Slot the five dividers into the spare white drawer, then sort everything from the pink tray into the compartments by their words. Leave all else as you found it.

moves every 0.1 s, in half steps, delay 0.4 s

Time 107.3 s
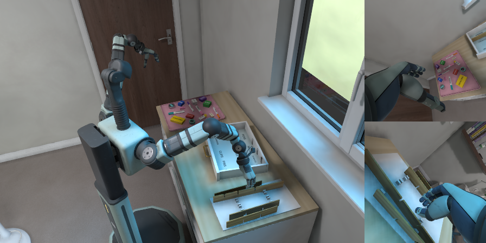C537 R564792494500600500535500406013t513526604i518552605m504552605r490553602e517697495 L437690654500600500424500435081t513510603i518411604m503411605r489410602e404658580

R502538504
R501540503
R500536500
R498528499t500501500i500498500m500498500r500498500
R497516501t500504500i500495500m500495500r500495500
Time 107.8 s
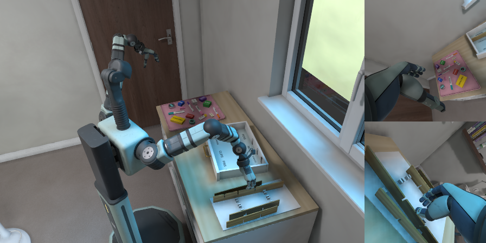C537 R565798495500600499535499406013t513526604i518552605m504552605r490553602e518702497 L437690654500600500424500435081t513510603i518411604m503411605r489410602e404658580

R497506501r500495500
Rt500504500i500495500m500495500r500495500
R498500499t500504500i500495500m500495500r500495500
Ri500495500m500495500r500495500
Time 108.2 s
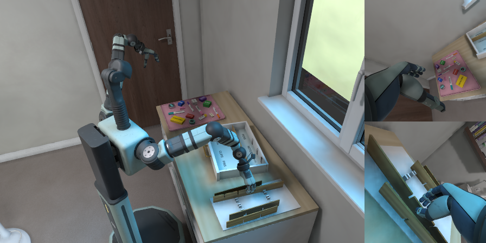C537 R565804495500600499535499406011t513527604i518550605m504550605r489551602e520706499 L437690654500600500424500435081t513510603i518411604m503411605r489410602e404658580

Rt500501500i500497500m500498500r500495500
Rt500504498i500497498m500500499r500495500
Rt501509497i499496498m500500499
R497496501t501510496i499495497m500499498
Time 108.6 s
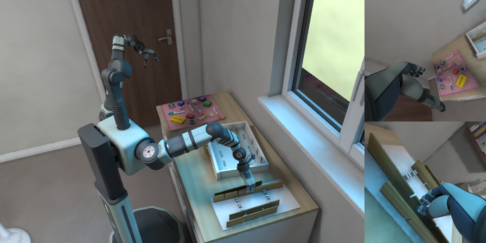C537 R565805495500600499535499406002t513531605i518546606m504544606r489545602e520707499 L437690654500600500424500435081t513510603i518411604m503411605r489410602e404658580

R498486499i499494498m500498499r501498499
R498470499t500509497r501497499
R497450498
R496432500
